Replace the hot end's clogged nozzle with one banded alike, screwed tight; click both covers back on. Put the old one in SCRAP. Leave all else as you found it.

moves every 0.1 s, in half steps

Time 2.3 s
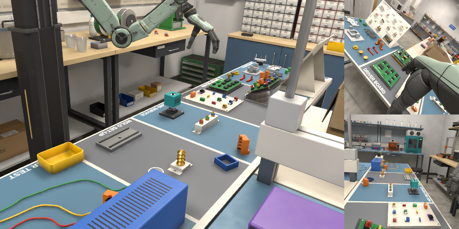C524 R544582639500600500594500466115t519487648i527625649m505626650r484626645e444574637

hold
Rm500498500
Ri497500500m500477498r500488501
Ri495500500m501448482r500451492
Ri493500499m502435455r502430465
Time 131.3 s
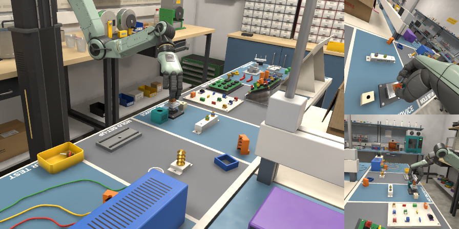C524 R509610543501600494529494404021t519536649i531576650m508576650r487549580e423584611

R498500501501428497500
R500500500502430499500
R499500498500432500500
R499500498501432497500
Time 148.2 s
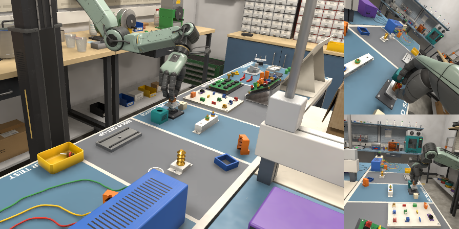C524 R509610543497600495449494414027t518532649i530582651m507573647r487549577e444571606

Rt501462501i494539501m499475456r500500502
Rt501460498i490537497m502484450r500500502
Rt501472496i493523495m501498465r500500502
Ri495510497m500501483
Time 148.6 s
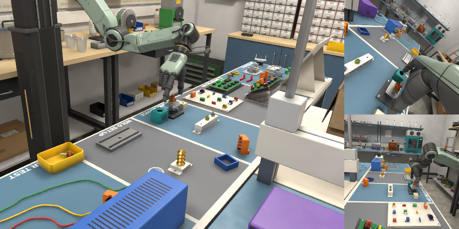C524 R509610543497600495449494414080t519489648i521623649m508553594r487548579e444570606

Rm500500494
hold
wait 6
Rt500503501i499496501
R501500502497492503500t500509502i499491502
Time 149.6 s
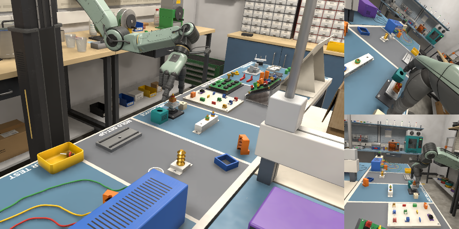C524 R509610543497600495449494414082t519487647i520624649m508552590r487548580e444570606

R501500502492482507500t500512501i500488501
R501500504487472511500t500513501i500488501
R501500504486466514500t500510500i500490500
R502502506485462517500t500509500i500490500
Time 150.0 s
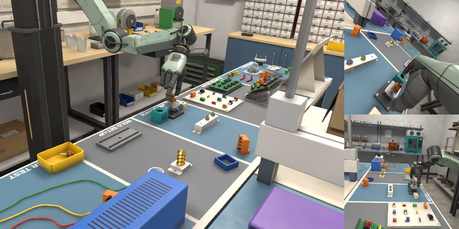C524 R509610543490599486468483407060t519502649i519609650m508552590r487548580e441574610

R501502504485462517500t500510500i500489500
R500502504484462515500t500510500i500489500
R500502504484462515500t500510500i500489500
R500502504483462517500t500509500i500489500
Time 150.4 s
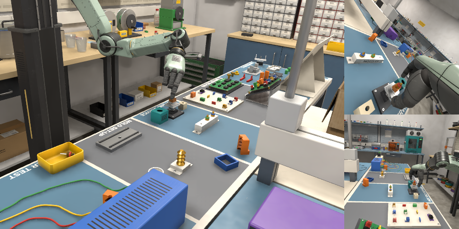C524 R509610544484594471499470405041t519513649i519596650m508552590r487548580e433580615

R500502504484462515500t500509500i500489500
R500504504484462515500t500509500i501489500
R500504504484462515500t500510500i500494500
R498502505484462515500t500510500i500494500
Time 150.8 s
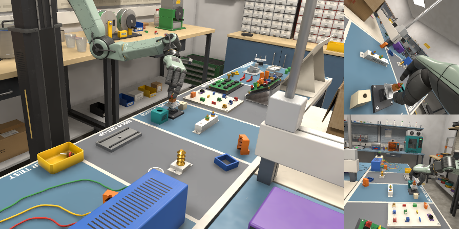C524 R509610544484588455530461413024t519524649i520584650m508552590r487548580e423585619

R497502503485462517500t500501499i500496499
R497504503485460517500t500505498i501490498m500500498r500500498
R499504503484460515500t500502500i500498500m500501500r500500501
R497502503484462515500t500502500r500500501
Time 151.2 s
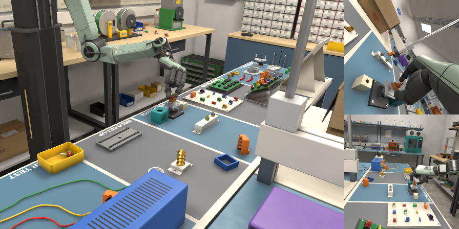C524 R509611544489580441559458432014t519530648i521576649m508552588r487548579e412589621

R497502503484462515500t501506499i501496499m500500499r500500499
R497504503484462515500t500501500i500501500m500500501r500501500
R496504501484462515500t500501500r500500501
R496502501485462517500m500500501r500500501
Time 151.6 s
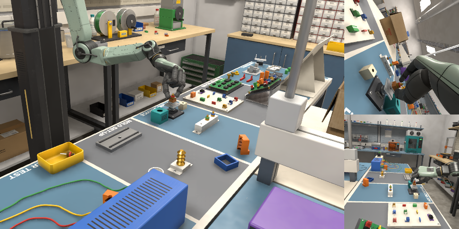C524 R509611545498571430581460457013t520533648i521578650m508552589r487549580e402592624

R496502501487462516500
R496504501487462516500
R494504502486462514500
R496502501486466514500
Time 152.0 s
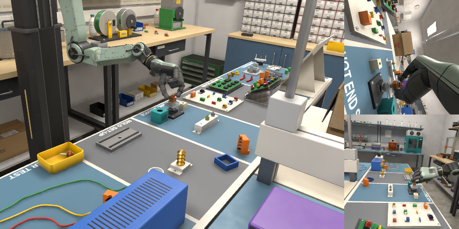C524 R508611545512564424594468487014t520533648i521579650m508552590r487548580e395593625

R496502500488470513500
R497502499488470513500
R497502499487470511500
R496500500489472511500
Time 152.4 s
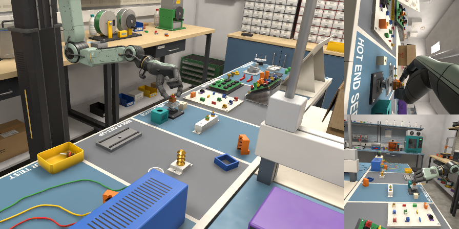C524 R508611545524558422597477512014t520533648i521579650m508552590r487548580e392593626

R496500500490472513500
R498502501488470513500
R500502500490470513500
R497500499491476510500
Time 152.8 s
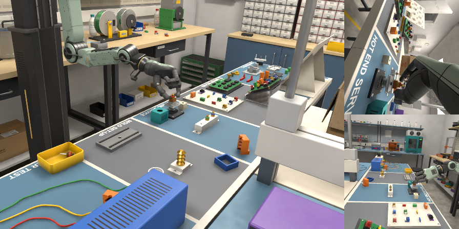C524 R508611545535554424593488534014t520533648i521579650m508552590r487548580e391593625

R497498499492482507500
hold
R500500500
hold
hold
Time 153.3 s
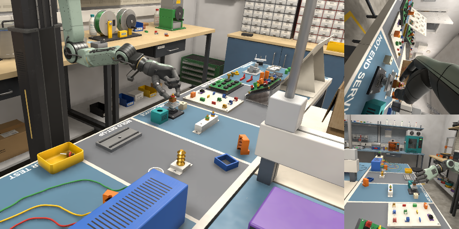C524 R508611545540553425590492542014t520533648i521579650m508552590r487548580e392593624

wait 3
Rt500501500i500499500
R500502500t500504500i500496500
hold
Rt499504500i500496500
Rt500503500i501496500
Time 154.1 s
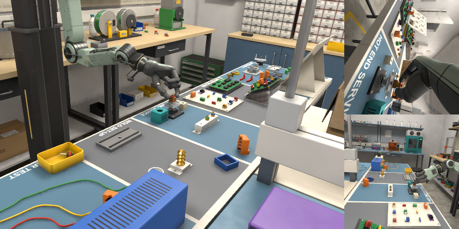C524 R508611545540553425590492542008t519537648i521575650m508552590r487548580e392593624

Rt500503500i501496500
Rt500503500i500496500
Rt500503500i499500500
Rt500503500
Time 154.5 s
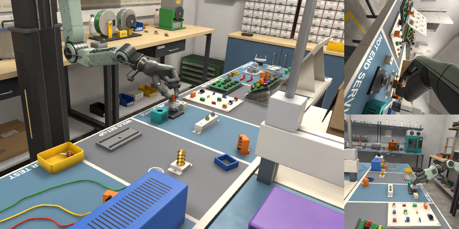C524 R508611545540553425590492542004t519540648i521573650m508552590r487548580e392593624

R500500500t500504501i500501500
Rt501506499i501492498
Rt502518493i504479492m500500497r500500497
Rt503523491i505475490m500499496r500500496
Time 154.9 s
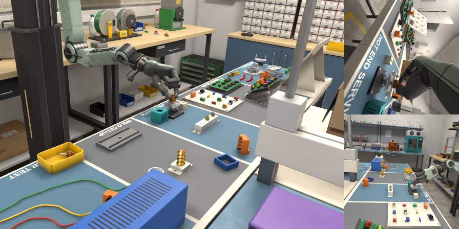C524 R508611545540553425590492542001t519542648i522571650m508552588r487549578e392593624

Rt503522491
Rt503523492i503477491m500500496r500500496
Rt503528489i502472488m500500496
Rt504532486i503467485m500500496r500500497
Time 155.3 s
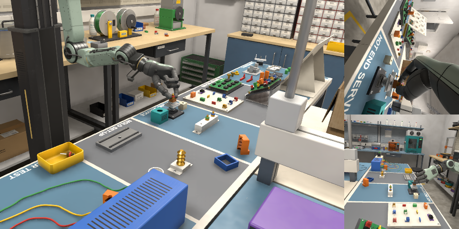C524 R508611545540553425590492542000t519542648i522570650m508552582r487549573e392593624

Rt506537482i506463481m500500496r500501497
Rt505531486i505469485m500500496r500501497
R502500499500504500500t505524491i504476490m500500496r500501497
R503500501500508500500t504522492i504477491m500500497r500501497
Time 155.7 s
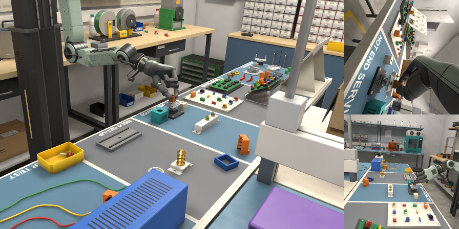C524 R508611545538553424591492540000t519542648i521570650m508552578r487550570e392593624

R503500501500512500500m500501497r500501497
R504500500500520500500
R505500502501526502500t505523491m500502499r499502499
R505500502500528500500
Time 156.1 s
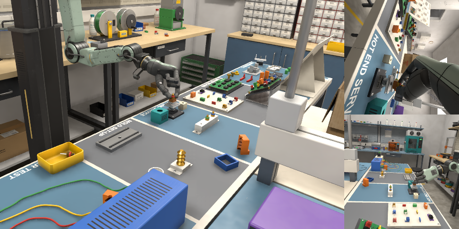C524 R508611545525553419596492525001t519541648i522569650m508554576r486552567e392593625

R504500500500528500500
R506500500498530501500t505527490i504476490
R507502497498534501500
R507500497500536500500
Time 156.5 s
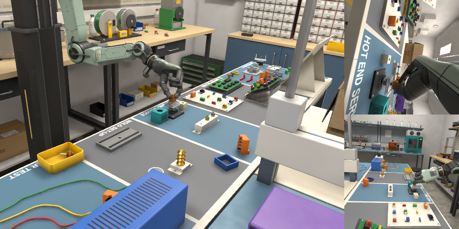C524 R509611546506553415600492502001t519542648i522569650m508554576r486552568e396592624

R507500495500536500500t506532487i506472487
R506500493500536500500t506535484i507468484
R505502492500538500500t506540480i508464480
R505502490500538500500t505541478i508462478
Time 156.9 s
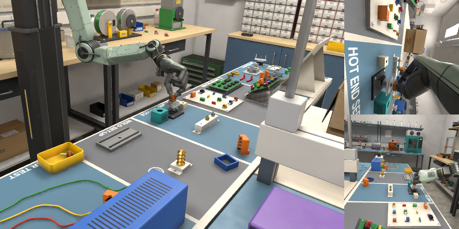C524 R510611547483553417596492475000t523549646i522564648m508554576r486552568e406591623

R502502484499538503500t502531484i507468482r500499500
R502502482501538502500t502531484m500500501r501499501
R499502481500538500500t502532483i507467481
R497502482500536500500
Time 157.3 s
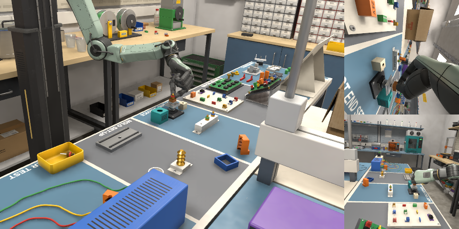C524 R511611547459553426584492447000t521548646i523563648m508554577r487551568e424585621

R493502481500524500500t502524488i505477487m500500502r500499502
Rt499503498i500498498m500498508r500499506
R485500484500504500500t499486502i498515502m500496508r500499506
R486500486t498483503i497519503m500499509r500499507
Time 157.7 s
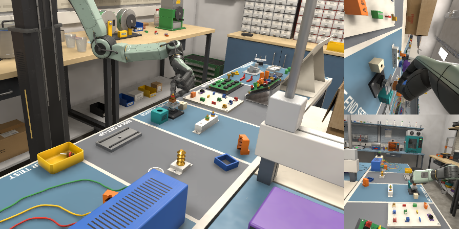C524 R511611546456553428582492443000t522544647i522569648m508551584r487550574e426584621

Rt496480503i497520503m500501506r500499506
Rr500499505
R503502501t500498500i500502500
Rt500502500i500498500
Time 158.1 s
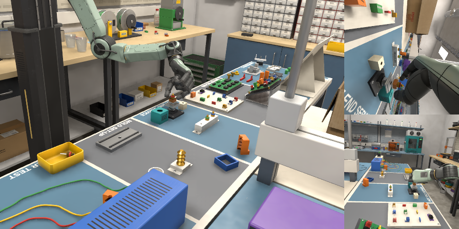C524 R510611545455553428582492443020t519529649i520583650m508553589r487549580e425584620

R501500504i500497500
Rt500502500
R499500498
hold
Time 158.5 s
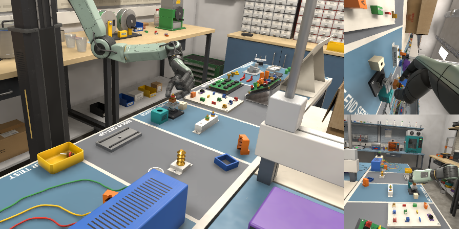C524 R510611545455553428582492443016t519531649i520581650m508553589r487549580e426584621

R499496498
R501478502
R502458506502500499500t500499500i500501500
R509458512521500488500t500495500i499504500
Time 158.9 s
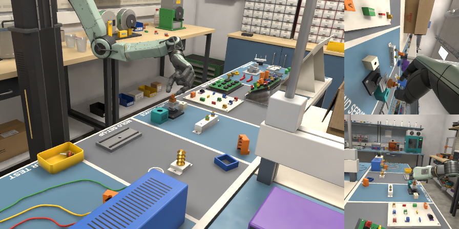C524 R510605546456556429582492443017t519531649i520582650m508553589r487549580e426584621

R513470516542498475500
R515480522552498469500
R518488523556498467500
R518494523558498467500i500501500
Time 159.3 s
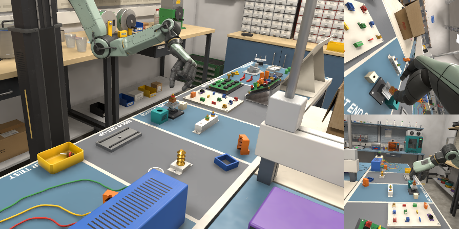C524 R515603552474587457581496442023t519526649i520585650m508553589r487549580e427583617

R518498523558498467500
R515504518558498467500
R511514513556498467500
R510538513538500477500
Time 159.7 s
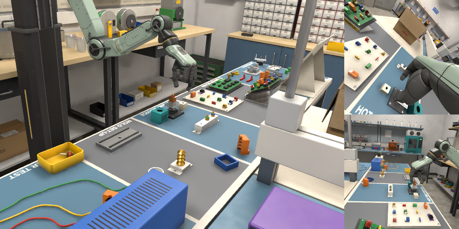C524 R519606557497600496582500443023t519526649i520586650m508553589r487549580e424583610

R510562513517500489500
R506566510
R502552506
R501530502
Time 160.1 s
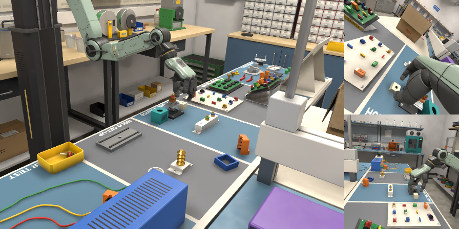C524 R520618560499600500582501443024t519526649i520586650m508553589r487549580e420585611

R499512498
hold
hold
hold
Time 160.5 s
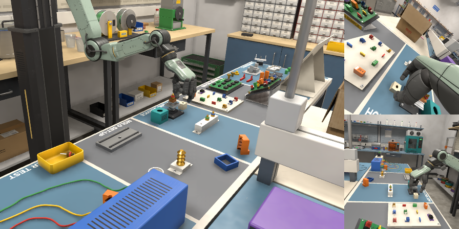C524 R520618559500600500582500443024t519526649i520586650m508553589r487549580e420585611

R500516500t500502500i500498500
R499532498t500503500i500497500
R499538498t500505499i500495499
R499530498t501516496i502484496m500500498r500500497
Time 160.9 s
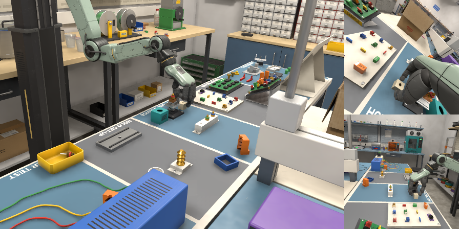C524 R520625559499600500582501443018t519530648i520582650m508553589r487549580e419586612

R500518500t500501500i500498500m500500501r500499500
Rt501508498i501492498m500500499r500500498
Rt501512497i502488497m500500496r500500496
Rt502518495i503482495m500500496r500500496
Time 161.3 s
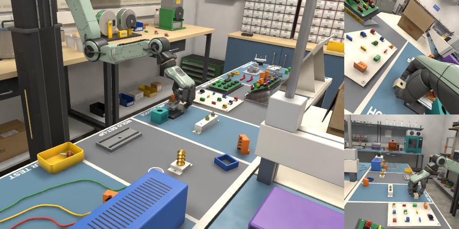C524 R520626559500600500582500443009t520536647i521576649m508553586r487549576e418586612

Rt503531489i505470488m500500496r500500497
Rt505542481i508460480m500500496r500500497
Rr500500497
Rt506544479i509458478m500500496r500501497
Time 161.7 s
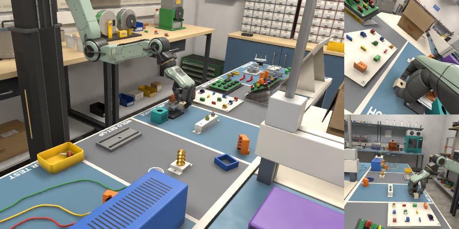C524 R520626559500600500582500443007t519537647i521575649m508553582r487549572e418586612

Rm500500496r500501497
Rr500501497
R500496500m500500497r500501497
R500478500
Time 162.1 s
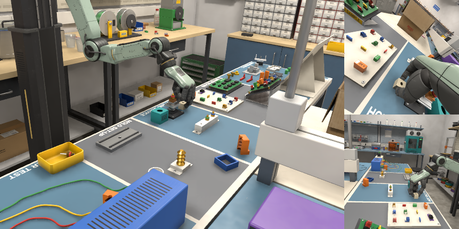C524 R520626559500600500582500443007t519538647i521575649m509553578r487550569e418586612

R500454500m500501498r500502498
R500426500
R499408498
R491406488
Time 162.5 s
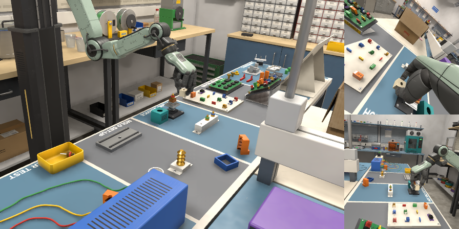C524 R520609559500600500582500443008t519538647i521575649m509554576r487552567e422584610

R481416473500502500500
R463450450500504500500
R450484432501506502500
R454506438
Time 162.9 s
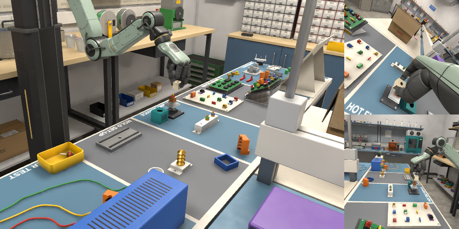C524 R511600547500600500580500440008t519538647i521575649m509554576r487552567e422583605

R469516459500502500500
R484526481500502500500
R496530495
R501520502
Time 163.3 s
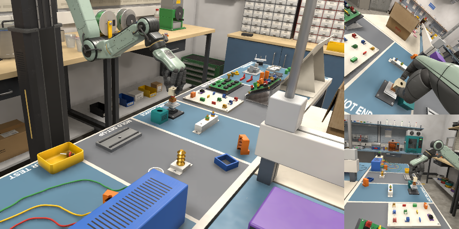C524 R509605544500600500580500439008t519538647i521575649m509554576r487552567e419584604

hold
R500502500
hold
hold
hold
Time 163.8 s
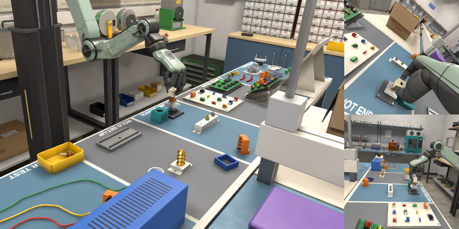C524 R509606544500600500580500439008t519538647i521575649m509554576r487552567e419584605

R500502500
R499506498499502498500t508543479
R499510498499504498500
R499510498
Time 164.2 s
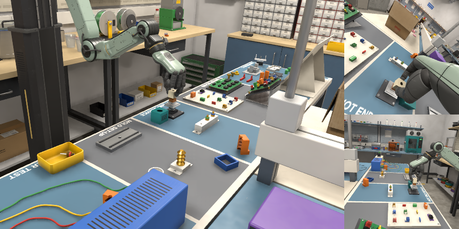C524 R509607543501600500578499438008t520538647i521575649m509554576r487552567e418584605

R500510500
R500510500
R500510500
R500510500
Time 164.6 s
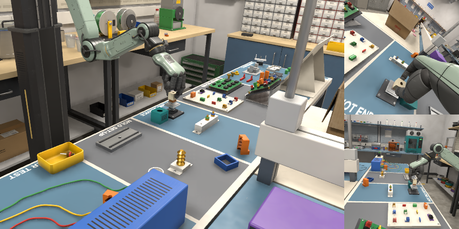C524 R509609543501600500578499438008t520538647i521575649m509554576r487552567e417585606

R500512500
R500512500
R501510502
hold
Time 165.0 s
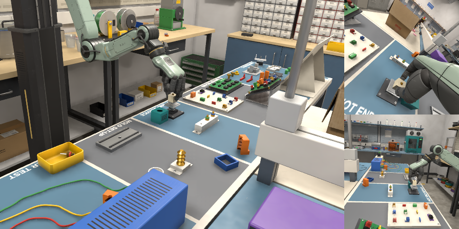C524 R509611543501600500578499438008t520538647i521575649m509554576r487552567e417585606

hold
R500508500
R500514500
R501520502
R501526502
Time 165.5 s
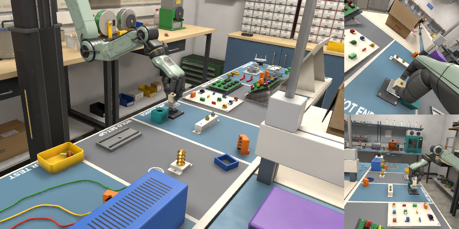C524 R509612543502600499578498438007t519538647i521575649m509554576r487552567e417585606

R500532500
R500536500t506543480
R501540502
R501540502
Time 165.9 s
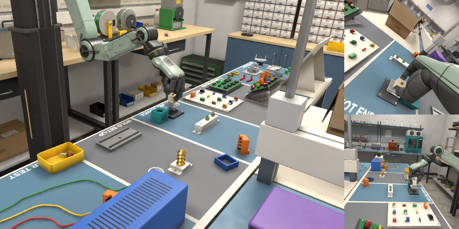C524 R508612543502600499578497438007t519538647i521576649m509554576r487552567e416585606

hold
hold
R500530500
R500518500
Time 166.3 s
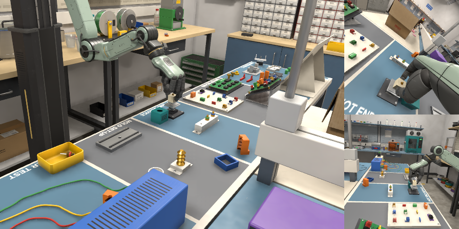C524 R508612543502600499578498438007t519538647i521576649m509554576r487552567e416585606

R500510500
R500502500
R500498500
R501496502
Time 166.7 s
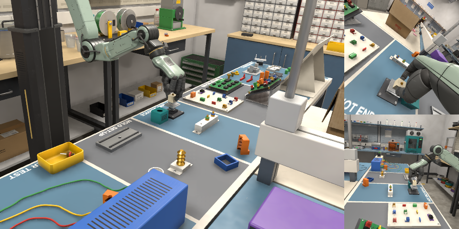C524 R508612543501600500578499438007t519538647i521576649m509554576r487552567e417585606

R501494502
hold
hold
R498500501
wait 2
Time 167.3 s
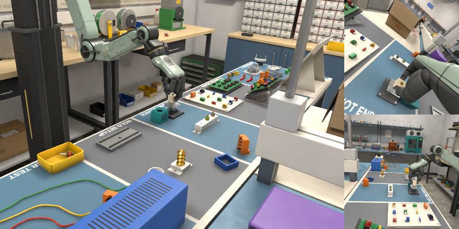C524 R508612543501600500578499438007t519538647i521576649m509554576r487552567e416585606

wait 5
Rt504531488i506468487
Rt501509497i502490497
Rt500499500i500501500
hold
R500500500
Rt500499500i500500499
Rt500497500i499502500
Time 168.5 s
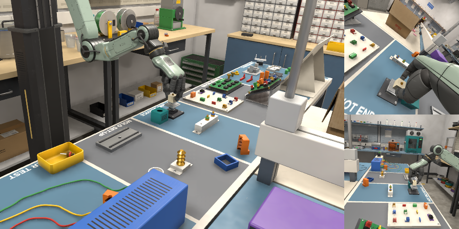C524 R508612543501600500578499438011t519536648i521579649m509554576r487552567e417585606

Rt500493500i499505500m500499504r500498504
Rt501493501i499507501m500498508r500498506
Rt501496501i500504501m500498509r500499506
R500496500m499500507r500499507
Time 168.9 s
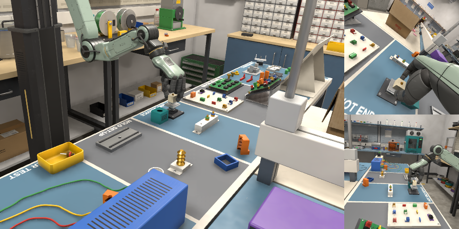C524 R508612543501600500578499438020t519529648i520585650m509552583r487550573e417585606

R500478500i500498500m499501506r500499506
R498460494t500497500i499501500m500500503r500499505
R484458474500498500500t500494500i499504500m500500503
R467468453501496502500t500491500i500508500
